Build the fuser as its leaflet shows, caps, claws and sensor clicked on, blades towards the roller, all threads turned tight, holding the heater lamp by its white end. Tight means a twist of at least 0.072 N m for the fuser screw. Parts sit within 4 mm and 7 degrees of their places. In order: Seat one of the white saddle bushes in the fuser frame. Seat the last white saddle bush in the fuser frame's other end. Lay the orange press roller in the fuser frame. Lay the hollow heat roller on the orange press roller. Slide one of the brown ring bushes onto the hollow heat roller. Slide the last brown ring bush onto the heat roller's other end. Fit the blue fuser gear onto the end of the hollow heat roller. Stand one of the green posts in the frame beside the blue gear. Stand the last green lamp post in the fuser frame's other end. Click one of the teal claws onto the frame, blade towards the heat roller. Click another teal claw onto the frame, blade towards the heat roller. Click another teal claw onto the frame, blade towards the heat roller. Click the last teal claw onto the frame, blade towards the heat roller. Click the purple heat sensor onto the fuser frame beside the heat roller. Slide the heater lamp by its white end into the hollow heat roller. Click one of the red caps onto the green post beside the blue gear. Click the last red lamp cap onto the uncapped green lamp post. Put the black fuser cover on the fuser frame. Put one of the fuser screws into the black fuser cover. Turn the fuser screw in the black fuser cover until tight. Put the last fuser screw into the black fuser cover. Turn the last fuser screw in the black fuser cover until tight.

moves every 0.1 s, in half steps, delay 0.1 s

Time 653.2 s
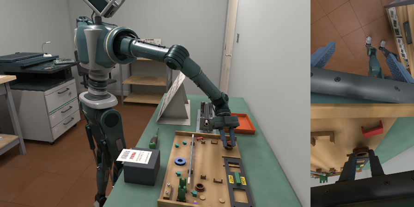C520 R578622448505573432600499507027e521531474 L435567681500600500563500422110e362498680

R488498501518512501500
R488498501518512499500
R488498503518512499500
R488500503518512499500
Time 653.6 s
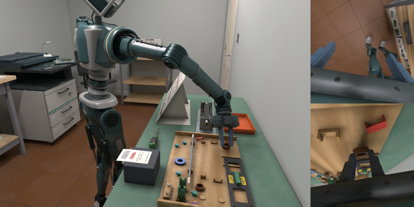C520 R575622449499582442600500498027e518530471 L435567681500600500563500422110e362498680

R488500503518512499500
R488498503518510499500
R488498501518512499500
R488500501518512499500
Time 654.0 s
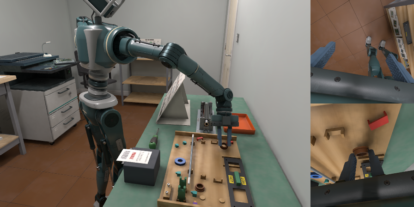C520 R573622449496588454599499490027e515529467 L435567681500600500563500422110e362498680

R490500501516512497500
R490500503516510497500
R488498503518512497500
R488498503518512497500
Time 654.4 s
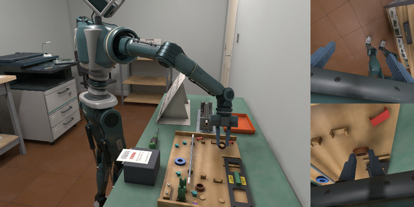C520 R570622450494594465598499482027e512528465 L435567681500600500563500422110e362498680

R490500503518512497500
R490500503518510497500
R490500501516512495500
R490500501516512495500
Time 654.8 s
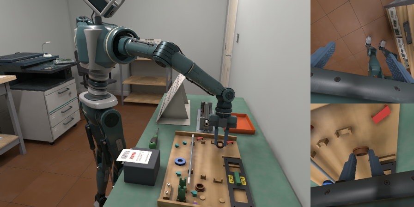C520 R568622450494597478596500473027e509527462 L435567681500600500563500422110e361498680

R490500503518512495500
R490500503518510495500
R490500503516510493500
R490500503516512493500
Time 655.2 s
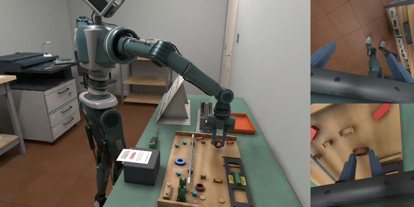C520 R566622451497600491594500466027e505526459 L435567681500600500563500422110e362498680

R492500502516512493500
R492500502516512493500
R492500502516512493500
R490500501518510493500
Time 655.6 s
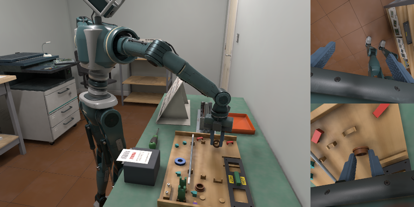C520 R564622451502600502591499458027e501525457 L435567681500600500563500422110e362498680

R492500500518510491500
R492500500516512491500e473504487
R492500502514512491500e471508488
R492500502516512491500
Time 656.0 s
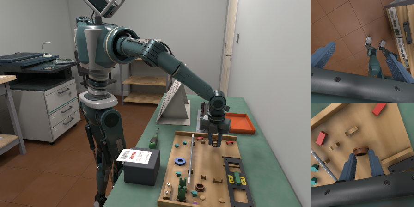C520 R563622451508599513587499450027e497525454 L435567681500600500563500422110e361498680

R492500502516512491500
R492502500516512491500
R492502500514510491500
R492502500513510489500
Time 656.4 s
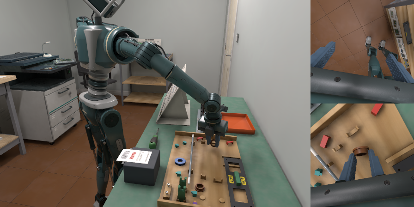C520 R561622451516596523582500443027e491526452 L435567681500600500563500422110e361498680

R492500500513512489500
R492500500515512489500
R494500500515510489500
R494502500513510489500
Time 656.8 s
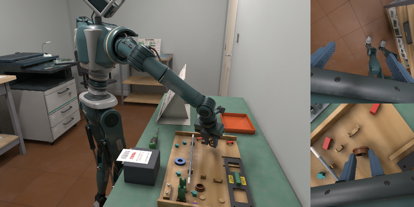C520 R559622451526592530577500436027e485529449 L435567681500600500563500422110e361498680

R494502500513512489500
R492502500513512487500
R492500498513512487500
R492500498511512487500
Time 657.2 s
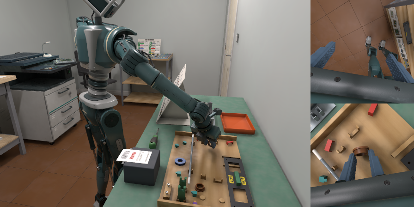C520 R558623452536586537572500430027e479533448 L435567681500600500563500422110e361498680

R494502498511512487500
R494502500511512487500
R494502500513512485500
R492502498513512485500
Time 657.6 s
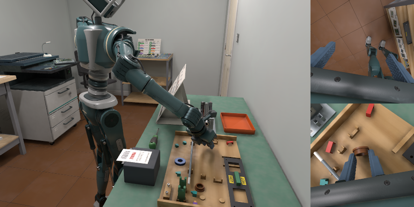C520 R556623451547579540565500424027e471538447 L435567681500600500563500422110e361498680

R492502496511512485500
R492500496511512485500
R494500498511512485500
R494502498511512485500
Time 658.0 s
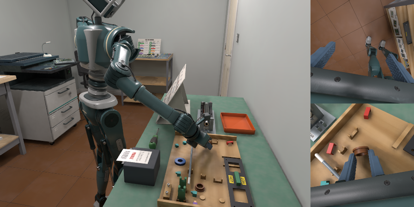C520 R555623451559569542558500419027e463545448 L435567681500600500563500422110e361498680

R494502498509510485500
R496504498506506492500
R498506500
R500510500
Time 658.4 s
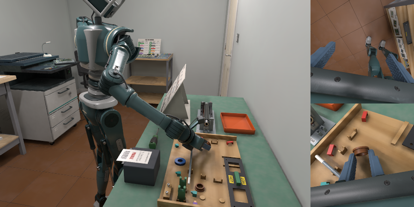C520 R553624450567561542553500415027e456551450 L435567681500600500563500422110e361498680

R500512498500500500519
R500508498
hold
hold
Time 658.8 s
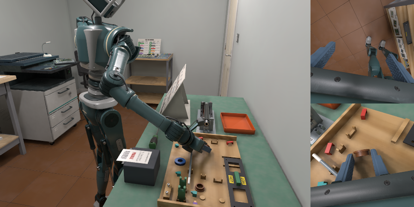C520 R553626450568561542553500415041e457553451 L435567681500600500563500422110e361498680

hold
hold
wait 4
R498498500498488500500
R494498498496474502500
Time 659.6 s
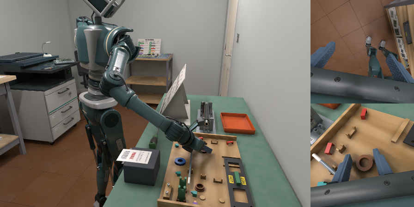C520 R553626450568561542552500415046e457553450 L435567681500600500563500422110e361498680

R494498496496462504500
R492498494496458504500
R494498496496466504500
R494500496498476504460
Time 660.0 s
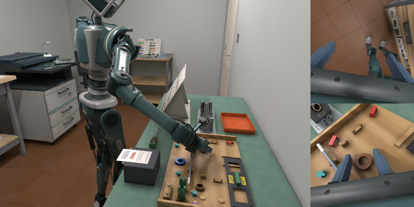C520 R552625450555563555571499430046e465552450 L435567681500600500563500422110e361498680

R496498498498488502460
R498500500500496500460
R500500500500500500463
hold
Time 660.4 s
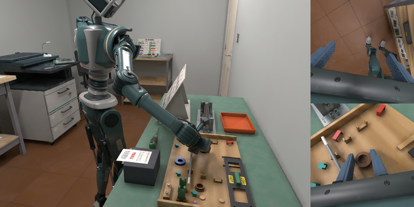C520 R551625449547565560579500438034e470552451 L435567681500600500563500422110e361498680

hold
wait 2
R500492502
R500482506498500502500
R503470522492498506500
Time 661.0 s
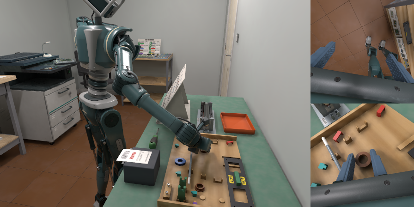C520 R551624449547565560578500438033e470551451 L435567681500600500563500422110e361498680

R508464540485494511500
R513460555479490513500
R513460559479490515500
R511468555481492515500
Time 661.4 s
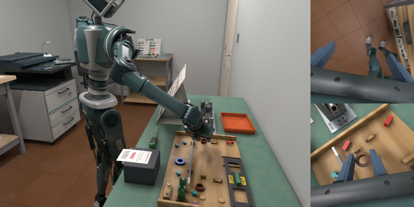C520 R553616458539575553581499442033e469540447 L435567681500600500563500422110e362498680

R511480547483492513500
R511488547481492511500e534458504
R513490551479492513500
R513488557477490513500
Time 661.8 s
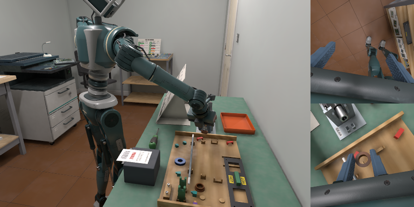C520 R556612469528585544584499446033e475527447 L435567681500600500563500422110e362498680

R513488561475490513500
R513488559475490513500
R513488557477490513500
R516486563473490514500
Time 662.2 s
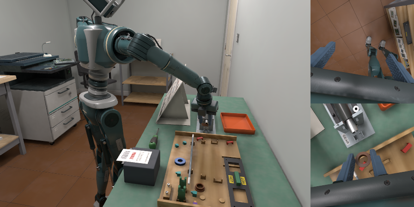C520 R559610481517594529588499453033e486519450 L435567681500600500563500422110e362498680

R518484569469490516500
R516486563471490514500
R513488551476492509500
R513488551476492509500
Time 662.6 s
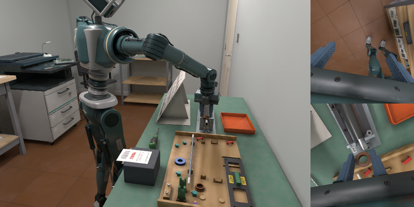C520 R562607495505599510592499460033e499519455 L436567681500600500563500422110e362498680

R515486555475492511500
R515488555474492509500
R515490549476492507500
R513490545478492507500
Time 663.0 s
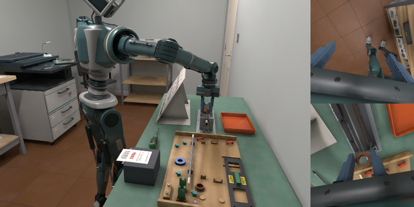C520 R565604506498600493594499465033e510524463 L436567681500600500563500422110e362498680

R512492543480492507500
R512496543480492507500
R512500543478492505500
R515508553474492505500
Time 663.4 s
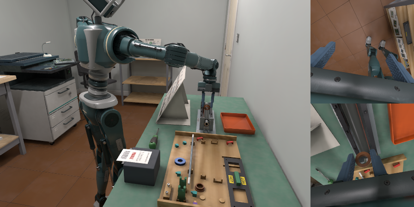C520 R568603515494597478596500470033e520530473 L435567681500600500563500422110e362498680

R517516559472490508500
R515516553474490507500
R512510537482492503500e530512562
R505504518490496501500
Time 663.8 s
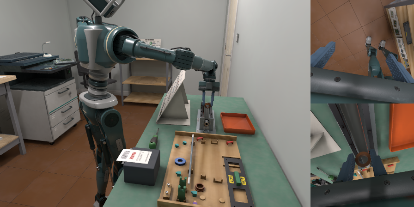C520 R571606526491591460597500477033e530536490 L436567681500600500563500422110e362498680

hold
hold
R500502500
hold
Re502490502
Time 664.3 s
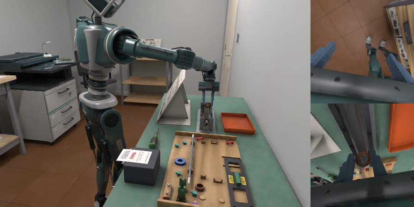C520 R571606528491590458597499478033e532536494 L435567681500600500563500422110e361498680

Re506474506
Re509468510
Re506470508
R498500500e507472510
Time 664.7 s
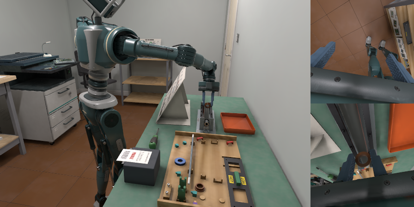C520 R571606528491590458597499478033e533532495 L435567681500600500563500422110e361498680

Re504470508
R500500500500500502500e507470514
Re505470516
R500500498e505472514
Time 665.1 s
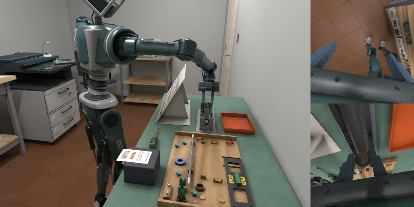C520 R571606528491590458598499478033e534526497 L435567681500600500563500422110e361498680

Re503466514
hold
hold
hold
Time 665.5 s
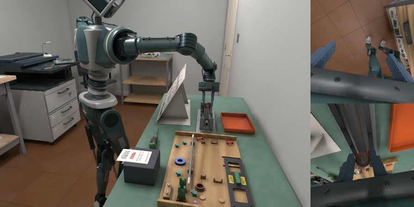C520 R571606528491590458598499478033e535520500 L435567681500600500563500422110e361498680

hold
B502502500
B508507500
B518514500
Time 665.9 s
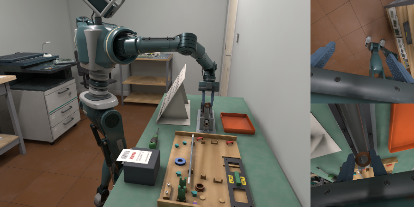C520 R571606528491590458598500478033e535520500 L435567681500600500563500422110e361498680

B527522500
B534528500
B539532500
B541533500
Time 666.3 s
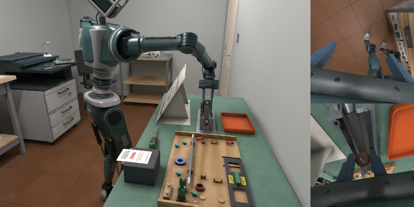C520 R575606543491590458598500478033e537520512 L439567696500600500563500422110e364498693

B541533500
B537531500
B532527500
B525520500
